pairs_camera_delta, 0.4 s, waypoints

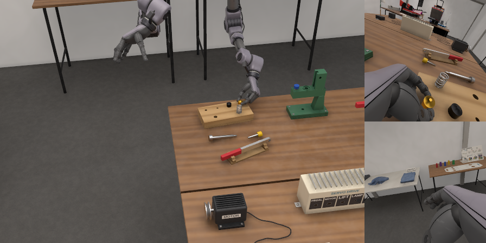R -197 -240 1658, -3 99 -11, -98 -1 21, 96, tips 15 -12 123, 26 105 124, 5 106 125, -16 106 122, -40 102 103. L 296 -100 2168, -67 74 10, -57 -59 57, 8, tips 14 -31 124, 22 -63 125, 5 -43 72, -11 -40 64, -27 -38 58. Base. Camera 1330, -4 -78 -62

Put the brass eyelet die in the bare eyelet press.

R: position x=-1 y=-1 z=+0 thumb thumb_x=+0 thumb_y=+0 thumb_z=+0 index index_x=+0 index_y=+0 index_z=+0 ring ring_x=+0 ring_y=+0 ring_z=+0 | L: position x=+15 y=-19 z=-14 rotation rx=+0.5 ry=+0.1 rz=-0.1 grip=-8 thumb thumb_x=+3 thumb_y=-8 thumb_z=-2 index index_x=-1 index_y=+10 index_z=-3 middle middle_x=+0 middle_y=+0 middle_z=-4 ring ring_x=+0 ring_y=+0 ring_z=-4 little little_x=+0 little_y=+0 little_z=-4 | base forward=+0 left=+0 turn_left=+0.0
